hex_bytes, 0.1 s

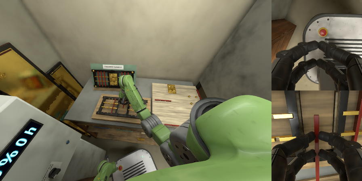R -96 662 419, -14 99 0, -98 -14 12, 1, tips 18 -8 146, 18 9 146, -18 9 146, -18 -8 146. L -194 1006 -19, 0 100 0, 92 0 38, 0, tips 18 9 146, 18 -4 146, -18 -6 146, -18 7 146. Base. Head -22 50. Camera 1498, 0 77 64, 100 0 0

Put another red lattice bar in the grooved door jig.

86892682D7E1808803FFF800800800800800800800800800800800800800800800800800800FFF800800800800800800800800800800800800800800800800800
